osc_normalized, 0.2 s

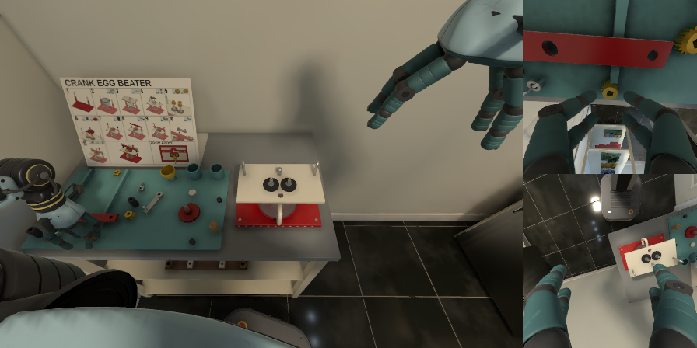R 403 -118 420, 0 0 -100, 0 100 0, 112, tips 19 -66 131, 19 66 131, -19 66 131, -19 -66 131. L 178 548 42, -23 -9 -97, 35 -94 0, 35, tips 18 26 131, 19 -25 131, -19 -25 131, -19 25 131. Base. Camera 124 25 586, 60 19 -78, 30 -95 0

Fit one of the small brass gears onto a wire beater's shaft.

[0.000, 0.000, 0.000, 0.000, 0.000, 0.000, -1.00, 0.000, 0.000, 0.000, 0.000, 0.000, 0.000, 0.000, 0.000, 0.000, 0.000, 0.000, 0.000, -0.003, 0.000, -0.025, 0.000, 0.000, 0.000, 0.38, 0.000, 0.000, 0.000, 0.000, 0.000, 0.000, 0.000, 0.000, 0.000, 0.000, 0.000, 0.000, 0.000, 0.000, 0.000]
